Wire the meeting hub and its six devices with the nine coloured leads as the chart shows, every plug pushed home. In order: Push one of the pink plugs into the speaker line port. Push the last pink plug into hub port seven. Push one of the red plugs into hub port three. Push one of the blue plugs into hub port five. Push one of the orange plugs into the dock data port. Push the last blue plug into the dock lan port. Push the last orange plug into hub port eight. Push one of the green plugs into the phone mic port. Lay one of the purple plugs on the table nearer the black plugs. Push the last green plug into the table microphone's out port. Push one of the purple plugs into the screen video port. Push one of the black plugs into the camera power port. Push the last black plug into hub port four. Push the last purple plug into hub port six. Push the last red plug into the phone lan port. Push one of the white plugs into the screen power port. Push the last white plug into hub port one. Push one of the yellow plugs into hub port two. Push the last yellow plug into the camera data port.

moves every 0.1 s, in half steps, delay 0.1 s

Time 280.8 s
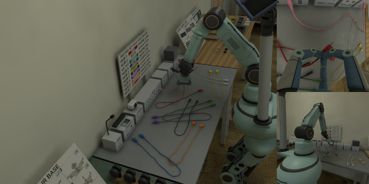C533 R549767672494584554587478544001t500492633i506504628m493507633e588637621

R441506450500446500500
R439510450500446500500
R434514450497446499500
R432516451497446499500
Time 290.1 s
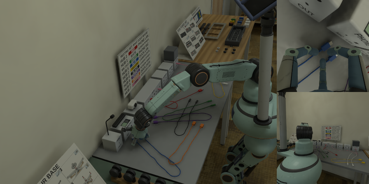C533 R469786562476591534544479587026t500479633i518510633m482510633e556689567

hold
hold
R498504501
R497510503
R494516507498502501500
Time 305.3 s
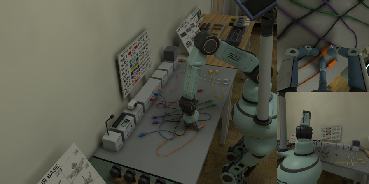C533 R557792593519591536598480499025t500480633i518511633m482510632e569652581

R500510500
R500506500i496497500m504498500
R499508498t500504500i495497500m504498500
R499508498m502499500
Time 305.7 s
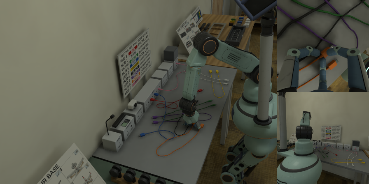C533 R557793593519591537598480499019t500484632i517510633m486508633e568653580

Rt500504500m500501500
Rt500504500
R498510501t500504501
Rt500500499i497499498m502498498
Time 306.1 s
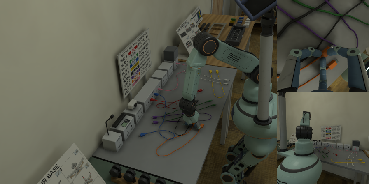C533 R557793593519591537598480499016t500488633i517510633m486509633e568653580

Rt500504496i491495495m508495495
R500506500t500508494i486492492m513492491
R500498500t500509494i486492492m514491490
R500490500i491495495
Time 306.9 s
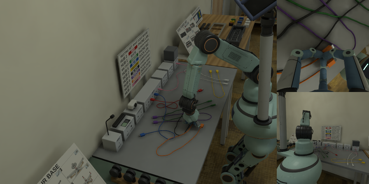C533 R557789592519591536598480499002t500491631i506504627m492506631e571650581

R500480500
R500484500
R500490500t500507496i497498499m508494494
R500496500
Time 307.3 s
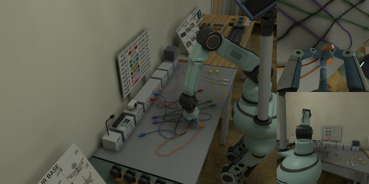C533 R557785593519591536598480499001t500492632i506504628m492506632e573647581

R500498500
hold
Ri496497497m509493493
hold
R500498500
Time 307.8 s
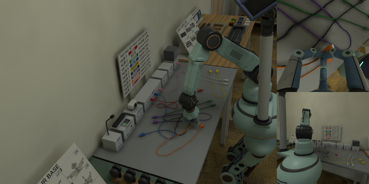C533 R557785593519591536598480499001t500492632i506504629m492507632e573647582

R500492500
R500484500499500503500
R500472500498498505500
R501462504498496507500
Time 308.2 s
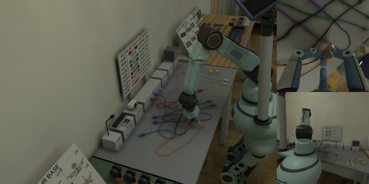C533 R557783592518592536598481499001t500492632i506504629m492507632e576644582

R502452510496488508500
R503444518495482510500
R503440535495474510500
R503438552495466510500
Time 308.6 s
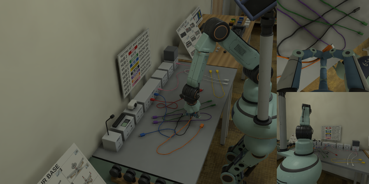C533 R557772596508594535599488510001t500492632i506504629m492507632e587632587

R504442578496460512500
R504448597498460511500
R505460605499464509500t500508495i495497497
R502470608503468507500t500509494i494496496m511492491
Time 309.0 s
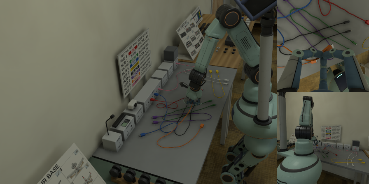C533 R557760613490594532592497538001t500492632i506504629m492507632e603622599

R501480611507472506500t500510493i493495495m512491490
R501484611506474504500i492495494m513490489
R500490613507474502500
R500494615509476501500t500511492
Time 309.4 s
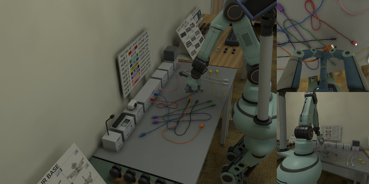C533 R557756637480593531582499557000t500493633i506504629m492507633e609621608

R499498616507480502500
R498500620505484502500
R498504620504490505500
R496508621502494506500
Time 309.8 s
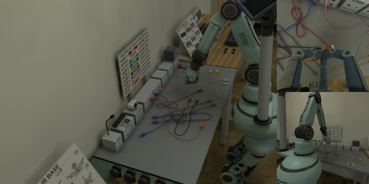C533 R557756663474591531573497568000t500493633i506504629m492507633e608624619

R494512622503496507500
R493516624503496507500
R494520626505488507500
R493524624508478505500
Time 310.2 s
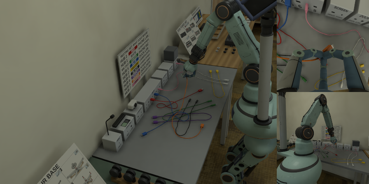C533 R557759689469590531570500571000t500493633i506504629m492507633e605631635

R491528619511466502500
R489534613515458499500
R486538606516452496500
R485542597517450494500
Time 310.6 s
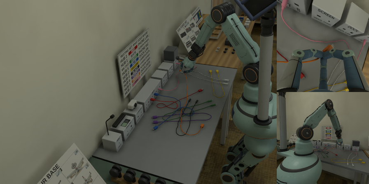C533 R555766714461587528548493587000t500493633i506504629m492507633e605644652

R484544583515454494500
R484546570515458494500
R482544554513466495500
R481538539510474498500
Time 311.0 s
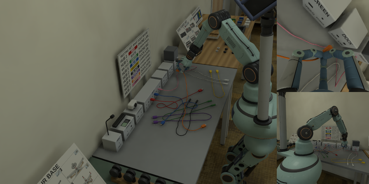C533 R553776730457587524516482597000t500493633i506504629m492507633e604658664

R478532527506480500500t500509494i494495496m511491491
R480524520504488500500i495496497m510492492
R485514510504494500500t500508495
R493506505t500508494
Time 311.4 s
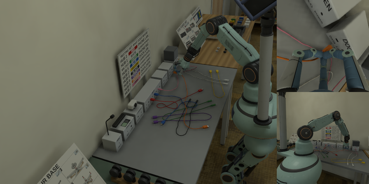C533 R548782736454586521504478597000t500493633i506504630m492507633e602666667

R496500501
R498500501
hold
hold
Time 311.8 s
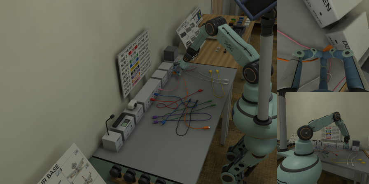C533 R548782736454586522503477597000t500493633i506504630m492507633e602666667

hold
hold
hold
hold
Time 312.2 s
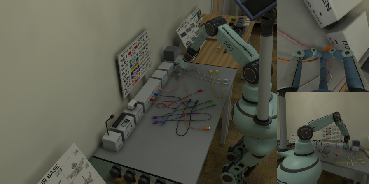C533 R548782736454586522503477597000t500493633i506504630m492507633e602666667

hold
hold
hold
hold
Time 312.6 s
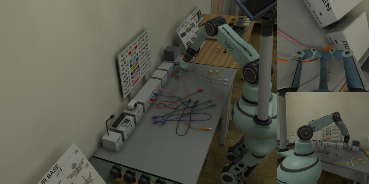C533 R548782736454586522503477597000t500493633i506504630m492507633e602666667

hold
hold
hold
hold
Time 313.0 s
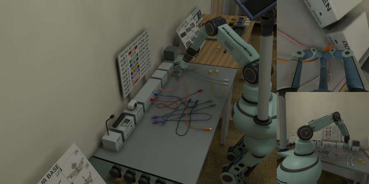C533 R548782736454586522503477597000t500493633i506504630m492507633e602666667

hold
hold
R496500501500498500500
R491500505500496500500
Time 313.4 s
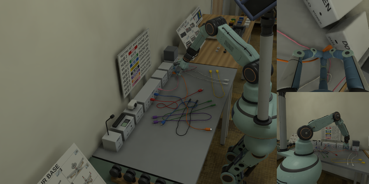C533 R548782736454586522503477597000t500493633i506504630m492507633e602666668

R489500506497494499500
R491502505497494499500
R493502505
R493500505
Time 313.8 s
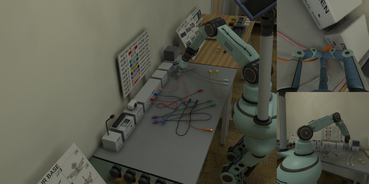C533 R546783737454587519499478598000t500493633i506504630m492507633e601669668

R489498504
R489500504
R493500503
Rt500509494i494496496m511492491
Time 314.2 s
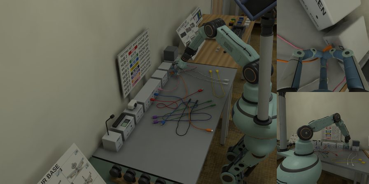C533 R544783738454587519499478598000t500493633i506504630m492507633e601670669

Rt500510493i493495495m512491490
Rt500511492i492494494m513490489
Ri491494493m514490488
hold
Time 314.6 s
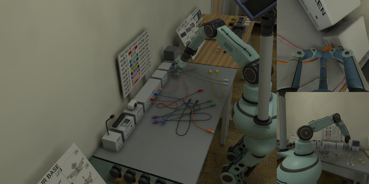C533 R544782738454587519499478598000t500493633i506504630m492506633e601669669

hold
hold
hold
R493500505
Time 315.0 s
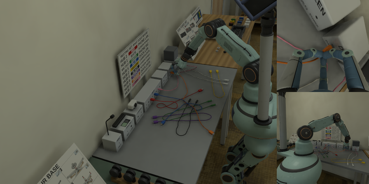C533 R544782738454587519499478598000t500493633i506504630m492506633e601669669

R489500506
R487500505
R487500505
R486502507t500512491
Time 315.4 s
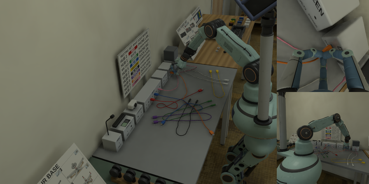C533 R543782739454586519499478597000t500493633i505504630m492506633e600670669

R486502507
R484500508
R482500509
R498502501
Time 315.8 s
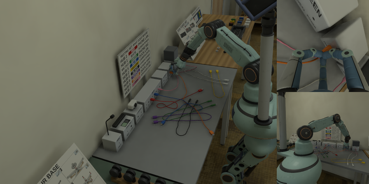C533 R542782739454587519499478598000t500492634i505503629m492505633e600671669

hold
hold
hold
hold
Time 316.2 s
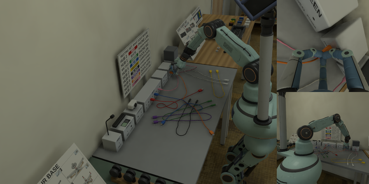C533 R542782739454586520499478597000t500492634i505504630m492506634e600671669

hold
R497500499
R499500498
hold
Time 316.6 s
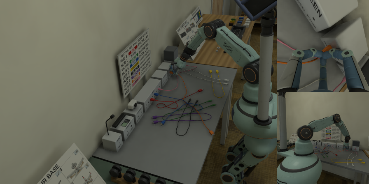C533 R542782739454586520499478597000t500492634i505504630m492506634e600670669

hold
R500502500t500510492i493495494m513491489
Rt500503495i499498498m506495493
Rt500494499i506502502m497500498
Rt500492500i508504503m494502499
Rt500492500i509505504m493502500
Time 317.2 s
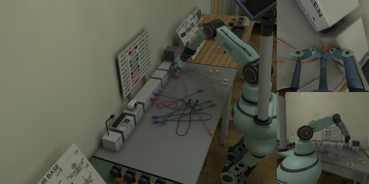C533 R542782739454586519499478597007t500488633i508505630m490506632e600670669

Rt500496500i508505504
Ri508504504m498501501
R498500501
R500496500t500496500i511506503m497502500
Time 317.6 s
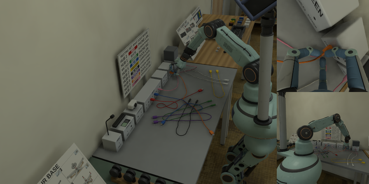C533 R543782739453586520499478597016t500484633i512507632m485508633e600670669

R504488499i512507503
R509480490i512507502
R513472478499502498500
R511472460496498495500i504502501
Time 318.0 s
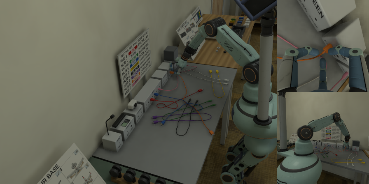C533 R545779736454586520500478597029t500480633i524514634m483510633e601665667

R507474438493492494500i496498499
R499482417495486493500i494496499
R491486401495480493500i494497499
R483492391495474493500
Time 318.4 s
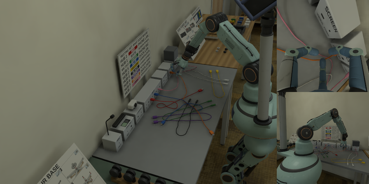C533 R544774719456589513489481598026t500480633i520511633m482510633e600655659

R479494386495470493500
R475498383495468493500
R473500382495466493500
R471502383497464493500
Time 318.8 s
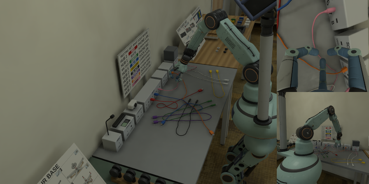C533 R539774694459591501466484593025t500480633i518511633m482510633e596648650

R471502383498462494500
R469504383497462497500
R470506385497462499500
R468506386499462498500
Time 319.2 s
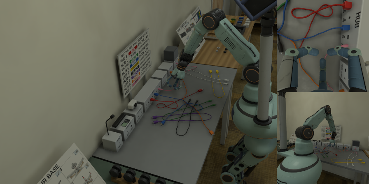C533 R533775668463592489441486580025t500480633i518511633m482510633e590645640

R468506386499460498500
R466508387500458500500
R467512389501458502500
R467514389501456502500
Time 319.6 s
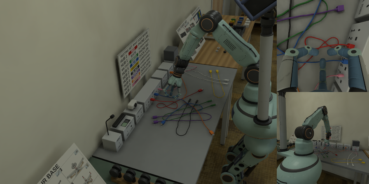C533 R526777643469593480420485558025t500480633i518511633m482510633e584645631

R467514389501456504500
R467516395501456504500
R469518405500460504500
R472520421500464506500
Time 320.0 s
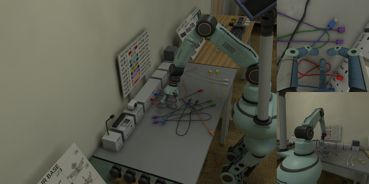C533 R519780620474593472406483530025t500480633i518511633m482510633e576648622

R478520436502470506500
R483524449501476504500
R487524466501484502500
R491522482498492501500
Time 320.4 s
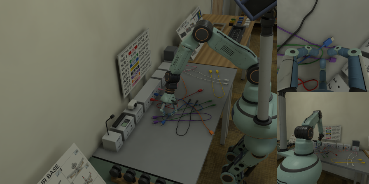C533 R515785608477592469403480512025t500480633i518511633m482510633e571652617

R495512493
R499506498
R500502500500500500500
hold
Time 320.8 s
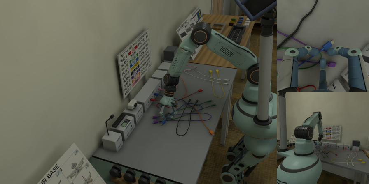C533 R514787607478592468403480511025t500480633i518511633m482510633e570654617

hold
hold
R500502496505500496500t500504500i496497500m504498500
R497506493512500491500
R496510489518500487500t500504500
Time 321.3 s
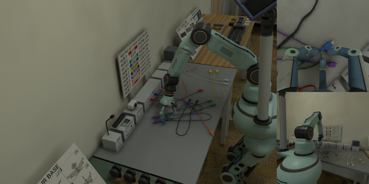C533 R514788607480593470402482510021t500482633i516509633m484509633e569654615

R495512487520502484500t500501499i496498498m503498498
R494510489518502487500t500499500i499500500m501500500
R495510491515502490500t500502498i495497497m505497497
R498510494509500495500t500499500i500500501m500500501
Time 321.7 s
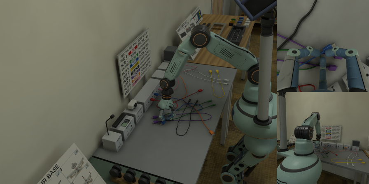C533 R513790605489598483401490509015t500483632i513508632m487508632e567656609

R499508498504500499500t500501501
R498504494i502501501
R498502488
R496500478
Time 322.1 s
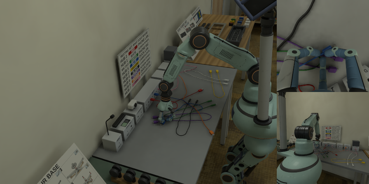C533 R513791604490599486401491509014t500484633i512507632m487507633e566657607

R495500470i502501501
R492500462
R492500460
R492500462
